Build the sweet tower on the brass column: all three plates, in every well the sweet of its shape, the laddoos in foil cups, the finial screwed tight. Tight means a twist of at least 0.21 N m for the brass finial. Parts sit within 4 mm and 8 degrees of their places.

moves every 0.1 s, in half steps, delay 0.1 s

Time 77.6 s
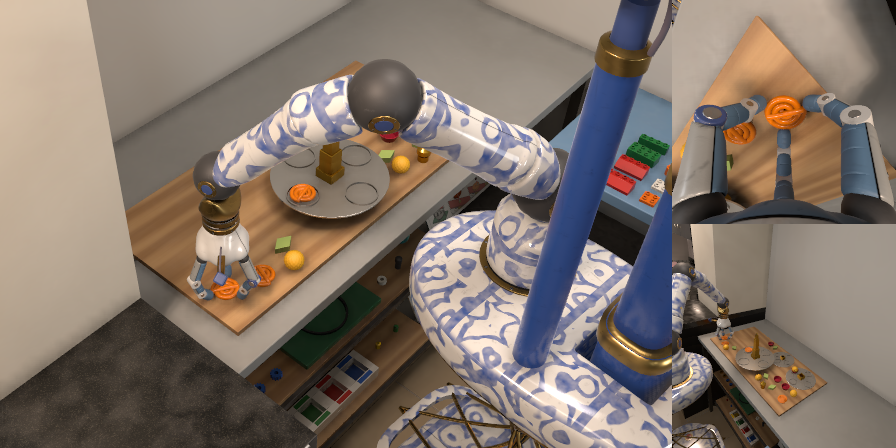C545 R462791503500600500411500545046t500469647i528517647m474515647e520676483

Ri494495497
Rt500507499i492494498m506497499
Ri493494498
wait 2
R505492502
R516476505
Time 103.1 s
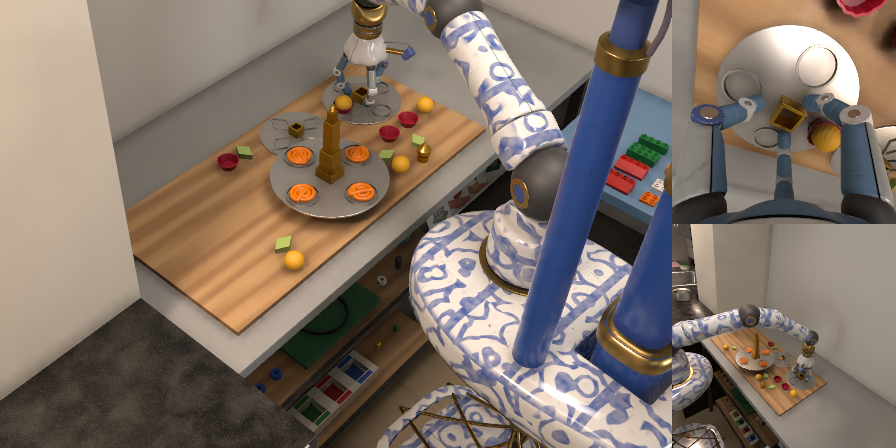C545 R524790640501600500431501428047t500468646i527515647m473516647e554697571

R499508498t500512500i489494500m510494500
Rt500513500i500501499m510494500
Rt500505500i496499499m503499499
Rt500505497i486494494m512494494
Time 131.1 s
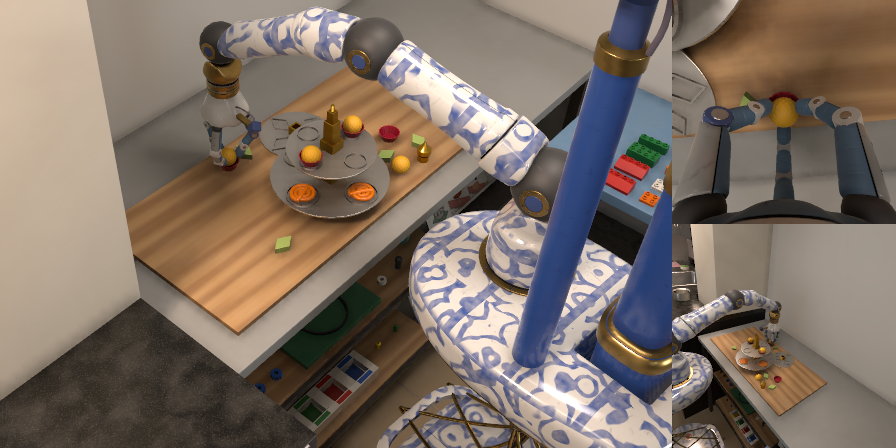C545 R456787583500600500403500477029t500477646i520511646m481511646e520697542

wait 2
Rt500502499i498499499m502499499
Rt500499500i500500501m501500500
Ri501500500m499500500
Rt500498500i502501500m498501500
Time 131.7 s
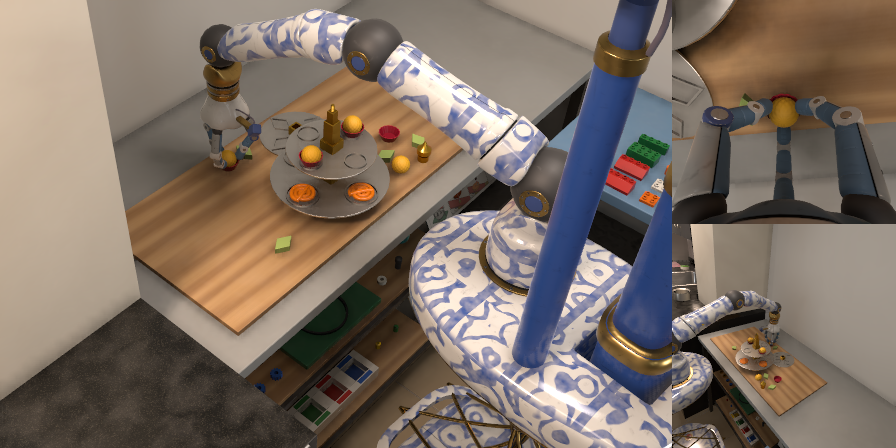C545 R456788583500600500403500477030t500477646i520511646m481511645e520697542

Rt500498500i502501500m498501500
Rt500497500i503502500m497502500
Rt500491500i509506500m492505500
Rt500491501i512507501m491506501
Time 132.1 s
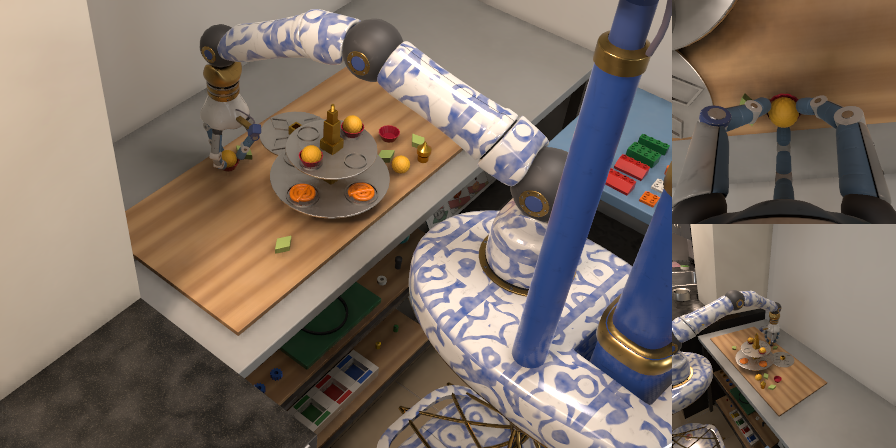C545 R456788583500600500403500477034t500474646i522512646m479512646e520697542

R500508500t500493500i508505501
R501514502t500496500i503502501
R501516502m498501500
R502514499t500499500
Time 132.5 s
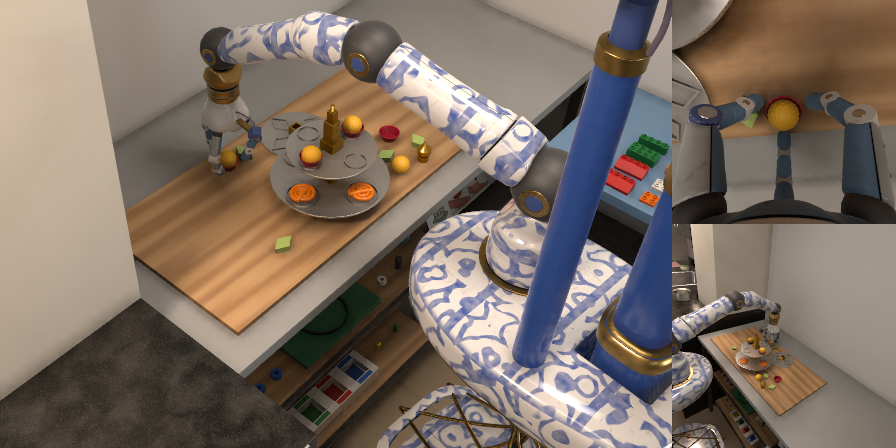C545 R456790584500600500403500477054t500465647i531518647m470517646e520698542

hold
R500502500
hold
hold
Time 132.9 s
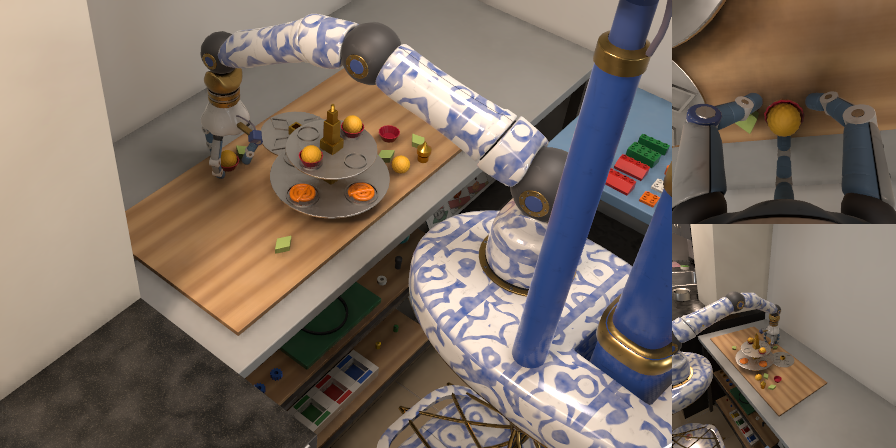C545 R456792584500600500403500477055t500464646i531518647m470518646e519699542

R500498500t500503500i497498500m502499500
R500496500t500505500i495497500m504498500
R500496500
Rt500505500i495497500m504498500
Rt500504500m504498500
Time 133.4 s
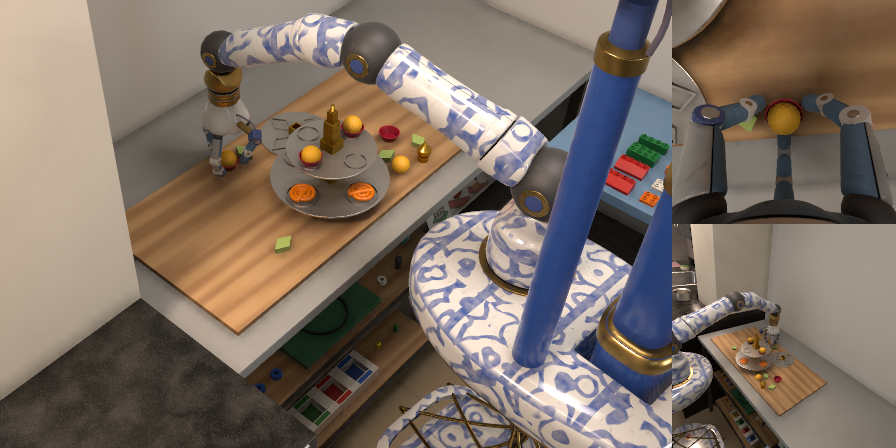C545 R456791584500600500403500477046t500469646i527516647m473516646e519699542

Rt500502499i496498498m503498499
Rt500504499i494496498m505497499
Rt500501500i499499500m500499500
R502496499t500504499i496497499m504498499
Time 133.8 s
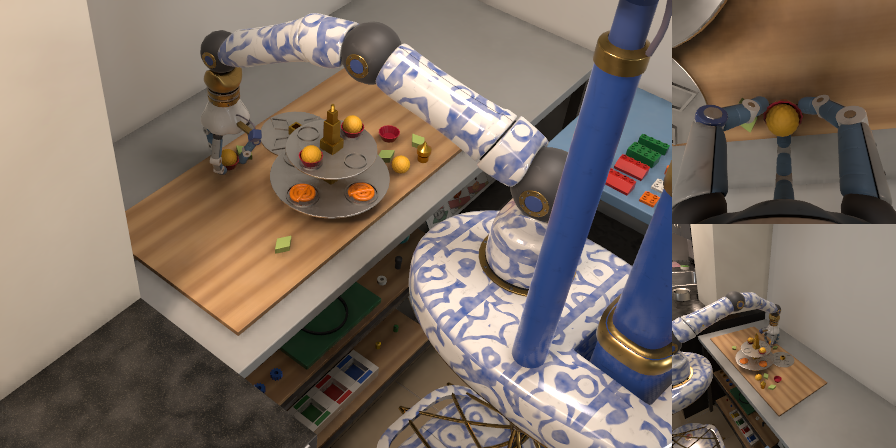C545 R456791584500600500403500477038t500472646i523513646m476514646e519699542

R504480498i496498499m504498499
R508462498i495497498
R526440498500504500500t500503500m504498499
R545426495499508498500i496498499
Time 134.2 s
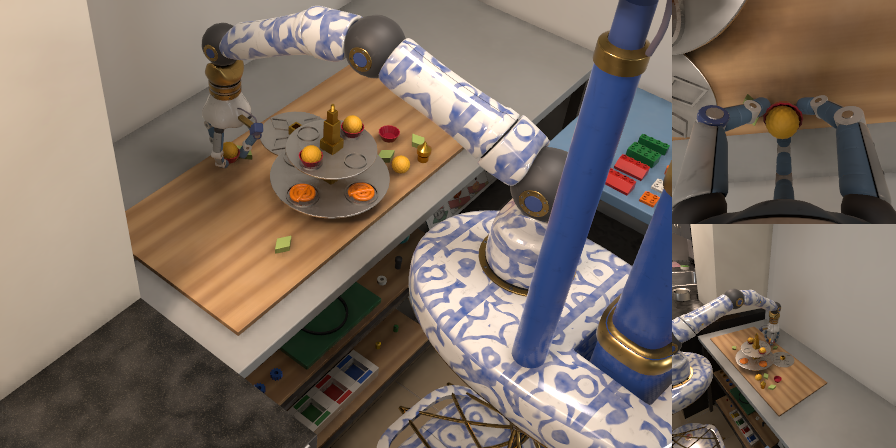C545 R458786583500600500403500477035t500474646i521512646m477513646e520696541

R563422492499510498500
R576426490499510498500e552408473
R587432489499512498500
R591438489499512498500i500500501m501500500
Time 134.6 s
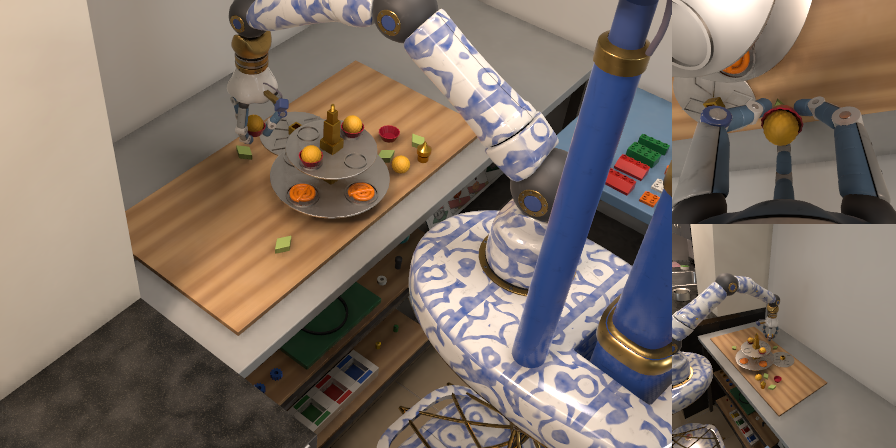C545 R472769581500600500401500484030t500476646i519511645m479512645e530677537

R591446489499512498500m500500501
R588456488499510498500t500500501
R570474491499508498500
R547492496t500498500i503502500m499501500
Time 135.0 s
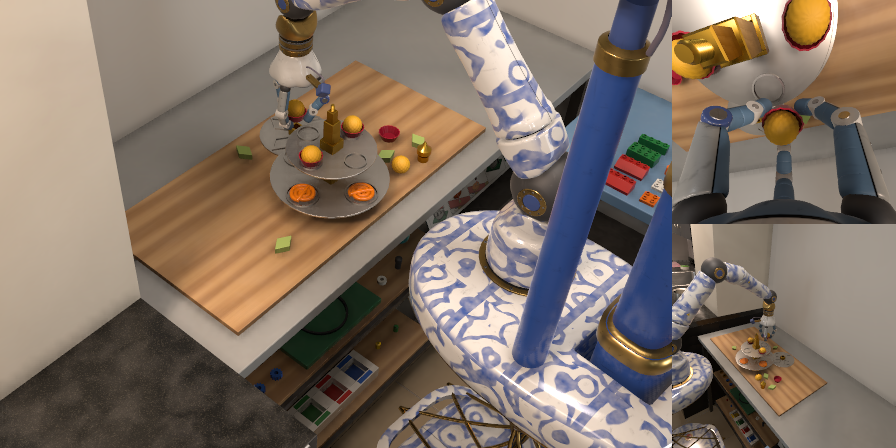C545 R491759579499600500400499493031t500476646i519511646m479512646e544660531

R524500499t500498500
hold
R500500500499500498500m499500500
hold
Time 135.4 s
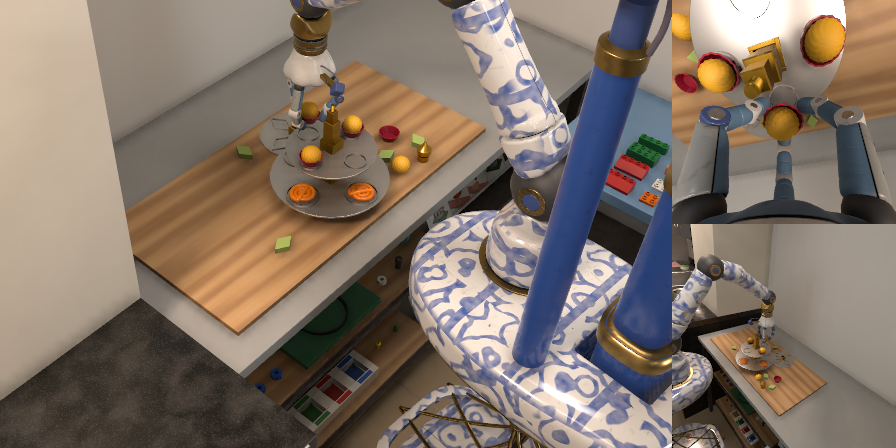C545 R496759578500600500400500494035t500474647i522513646m478513646e548657530

R500502500
R500512500
R499522498
R499526498
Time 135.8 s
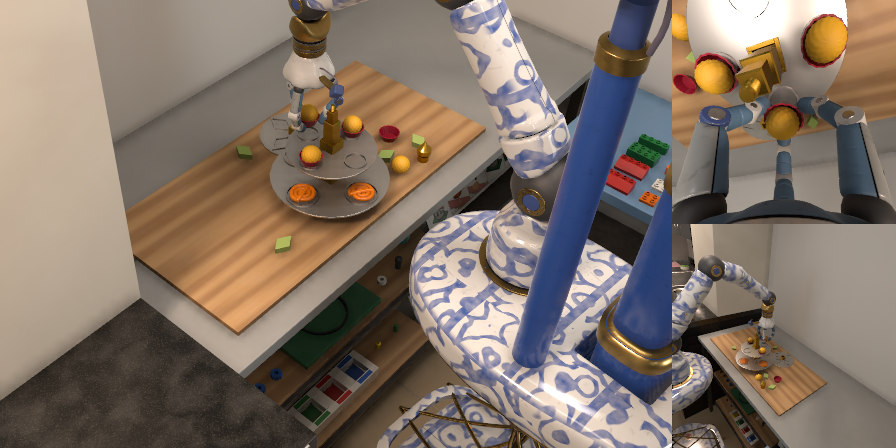C545 R496761578501600500400501494036t500474647i522513646m477513646e547658530

R500522500
R500518500t500499500
R500514500
R502508499
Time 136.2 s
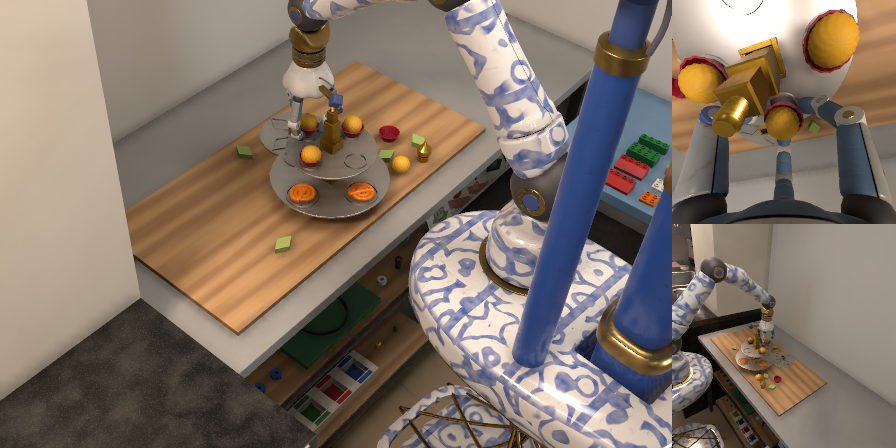C545 R495765578501600500400501494036t500473647i522513646m477513646e546660532

hold
Rt500504500i497498500m502499500
Rt500501500i500501500m500501500
hold
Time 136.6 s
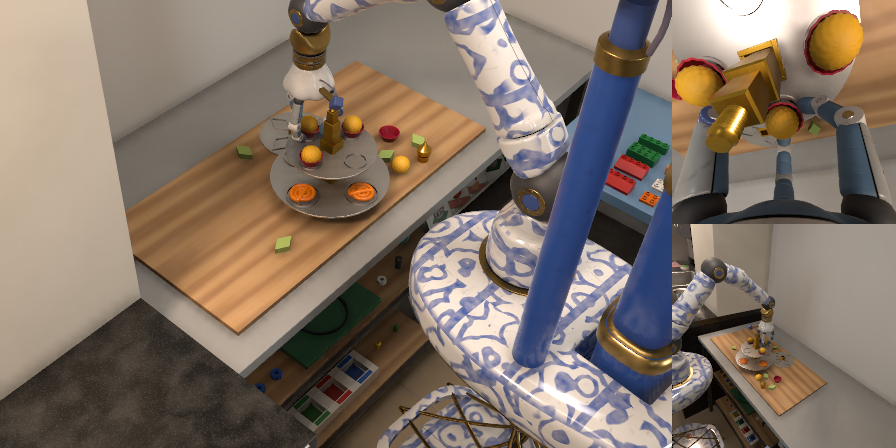C545 R496766578501600500400501494035t500474647i522512646m478513646e546660532

Rt500497500i503502500m498501500
Rt500493500i506503500m494503500
Rt500491500i508504500m492504500
hold
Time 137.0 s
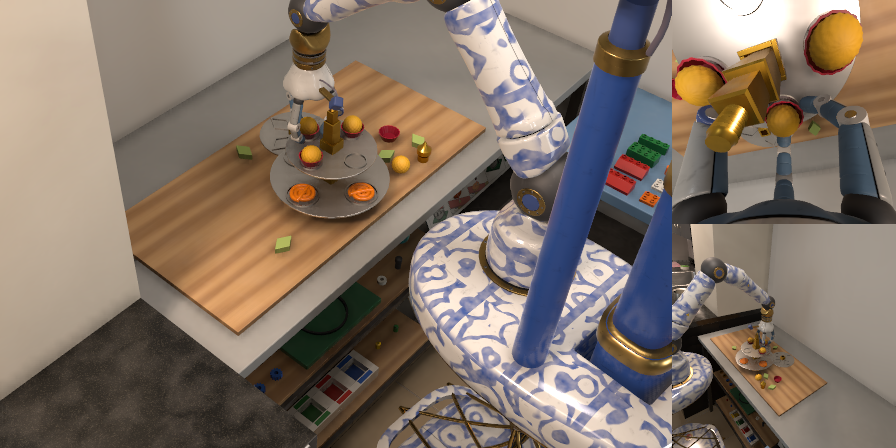C545 R496766578501600500400501494044t500470647i526515646m474515647e546660532

hold
hold
hold
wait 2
R500482500
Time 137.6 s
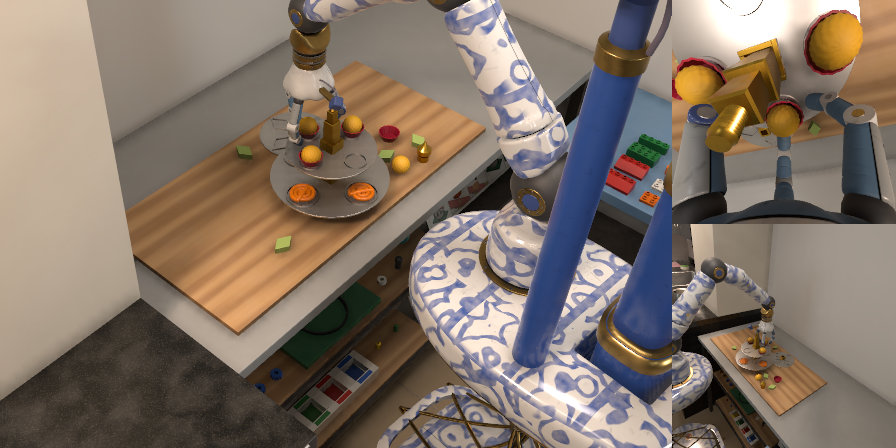C545 R496766578501600500400500494055t500464647i531518646m469518647e546660532

R502462504
R514444513
R529436526500498500500
R553438538500496500500
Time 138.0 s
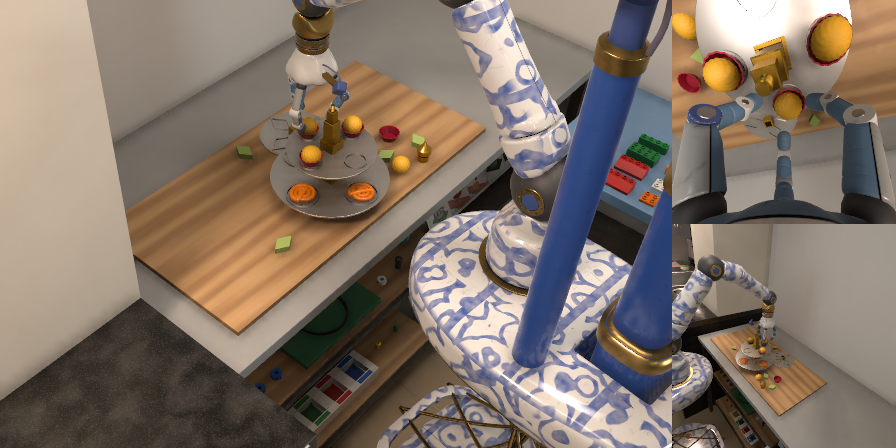C545 R498757580500600500400500493055t500464647i531518646m469518647e548657530

R576452542500494500500
R591478537499492498500
R597502527499490498500
R596528511500490500500
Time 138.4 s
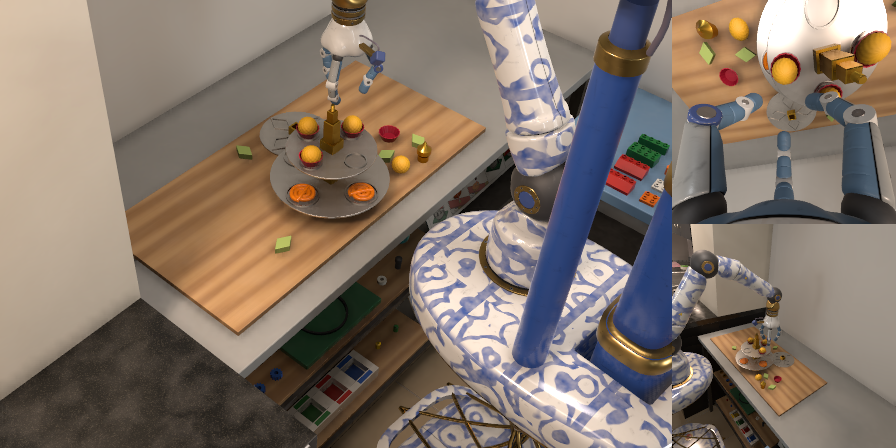C545 R515749588500600500401500488055t500464647i531518646m469518647e558653530

R591548498500492500500
R579564487501492497500
R569574480501492497500
R556580478500492500500
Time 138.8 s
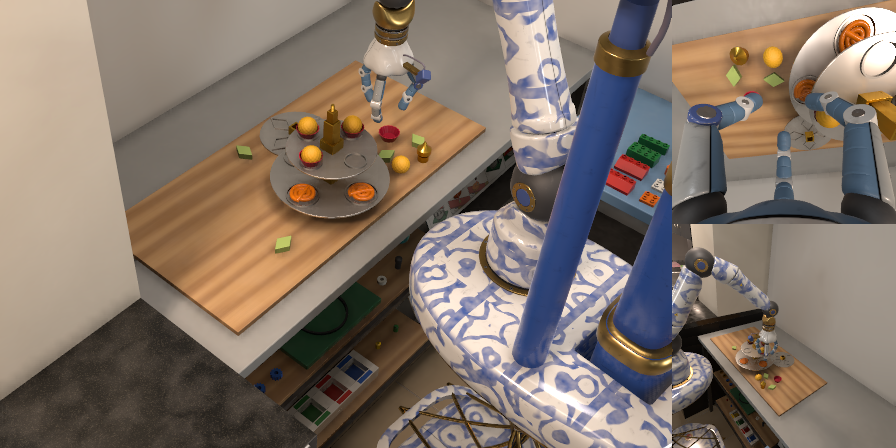C545 R533761587500600500402500481055t500464647i531518646m469518647e565650530

R544580480500494500500
R527564486501496497500
R512544492
R503522496500498500500
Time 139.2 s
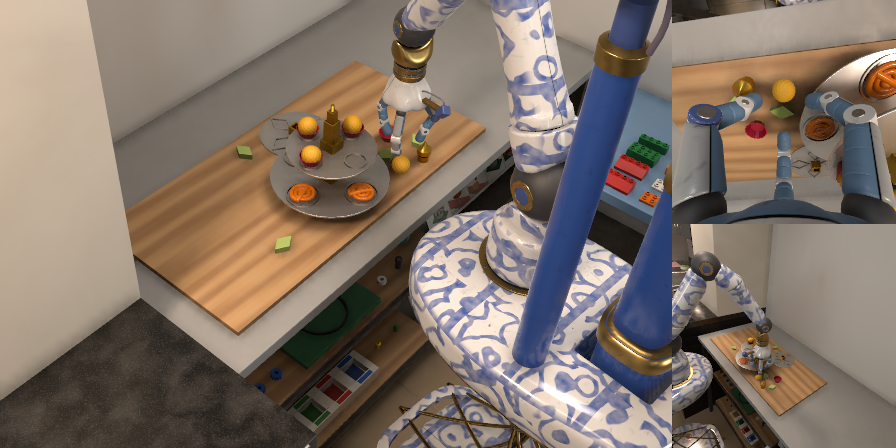C545 R541776583501600500403501477055t500464647i531518646m469518647e565652534

R502508499
hold
hold
hold
hold
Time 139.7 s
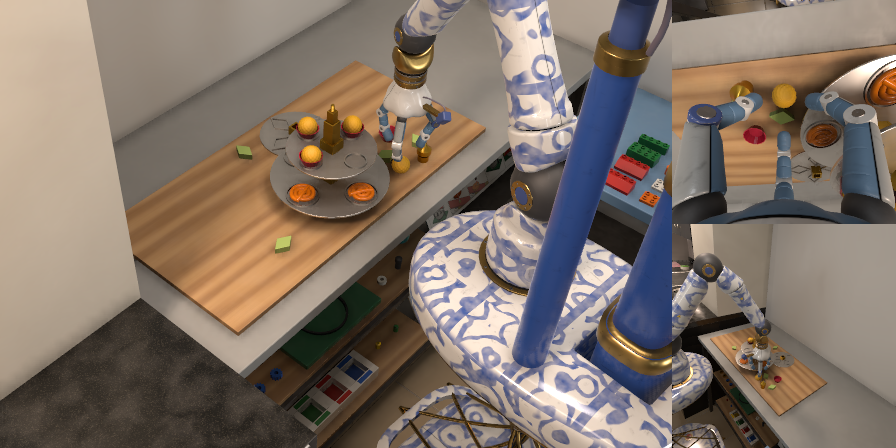C545 R542778583500600500403500477055t500464647i531518646m469518647e564653536

R502514499t500505500i496498500m504498500
R501532497t500504499i496498499m504498499
R501538497t500502500i499499500m502499500
R502536499t500502500i499499500m501499500
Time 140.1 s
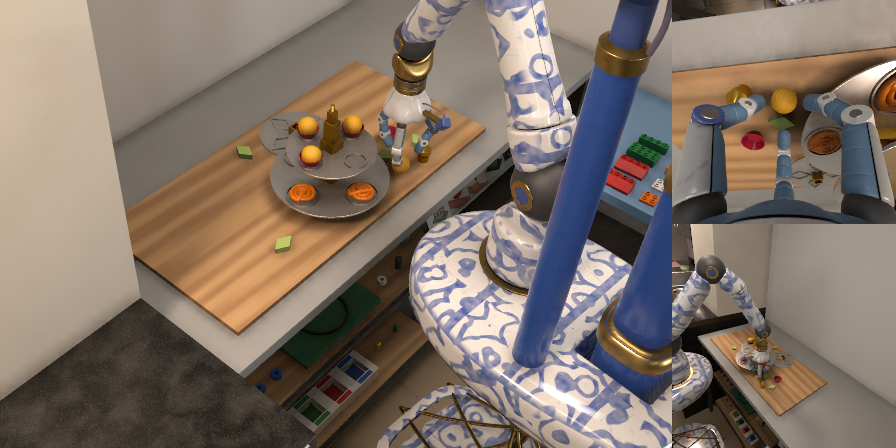C545 R542783583501600499403500476048t500468646i528516646m472516646e563655538

R502528499t500505499i495497499m505497499
R500520500t500501500i499500500m501500500
R500510500t500504499i495497499m505497499
Rt500498501i501501501m499501501
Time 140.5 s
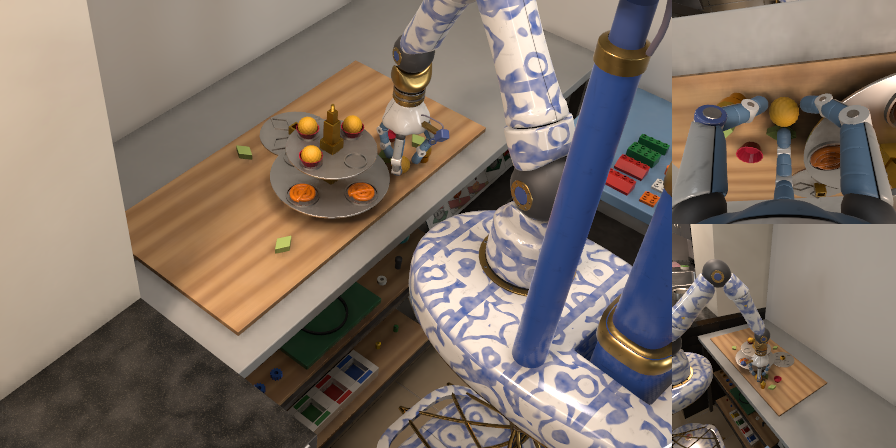C545 R542788582501600499403500476043t500471646i526515646m474515646e561658542

hold
hold
Rt500503500i498499500m502499500
Rt500509500i493496500m507496500
Rt500512500i490494500m510494500
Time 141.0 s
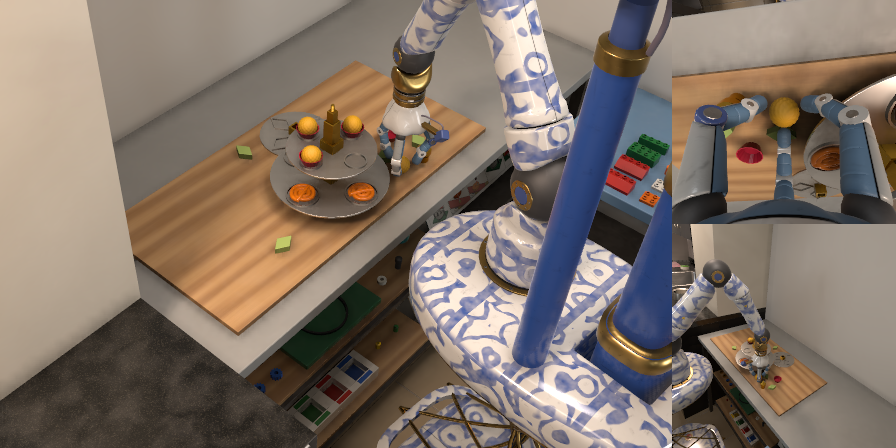C545 R542788583501600500403500476042t500471647i525515646m475515647e561658542

Rt500503499i497498499m504498499
Rt500506498i492495497m508495497
Rt500506497i491495496m509495496
Rm508495497
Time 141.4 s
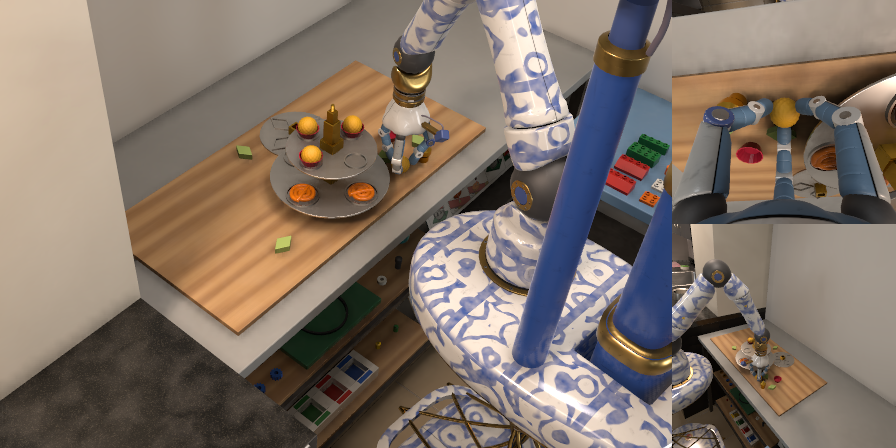C545 R542788583501600500403500476029t500478646i520511646m480511646e561658542

Ri492496497
R498498501i493496497
R499484507
R498470519e502492486
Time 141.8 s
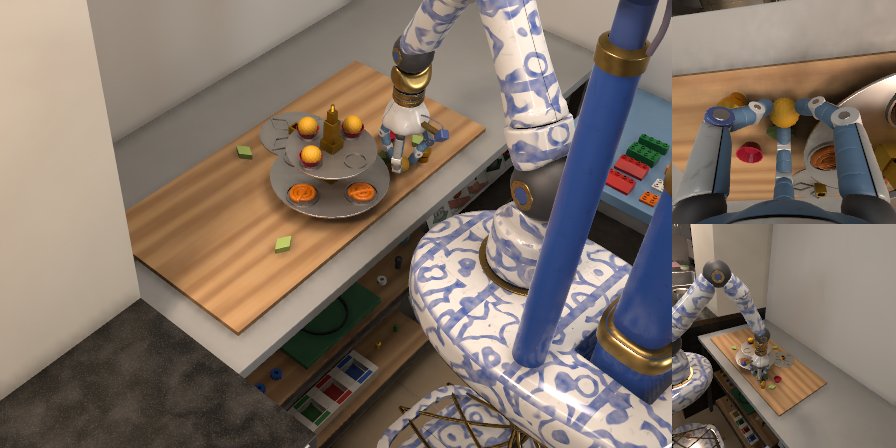C545 R542788583501600500403500476028t500478646i519511646m481511646e561658542

R492464545500496500500e499500498
R485466571500492500500
R485476589500490500500
R485486589500490500500
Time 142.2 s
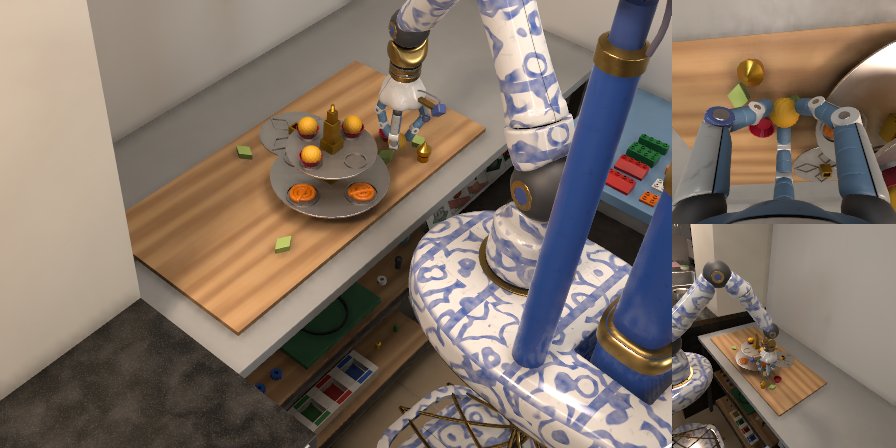C545 R540781595501600500404500473028t500478646i519511646m481511646e561658542

R488500569
R492508547503496501500
R496506522
R498502505
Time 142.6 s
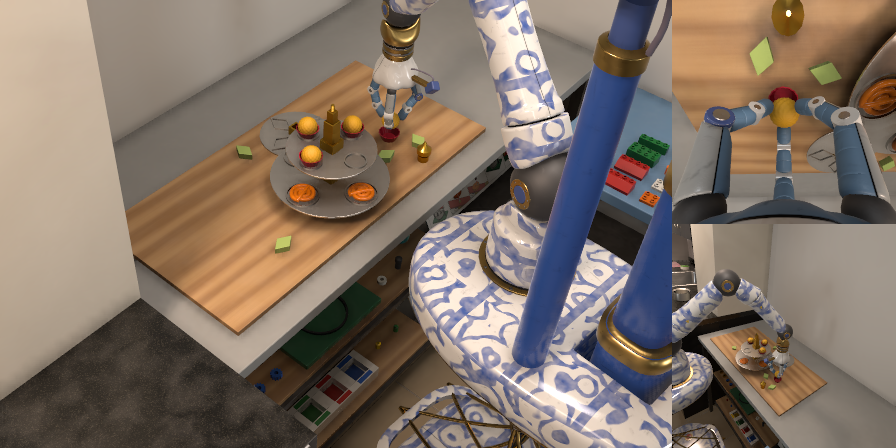C545 R538781608501600499405500468028t500478646i519511646m481511646e560665551

hold
hold
R500512500
R499524498
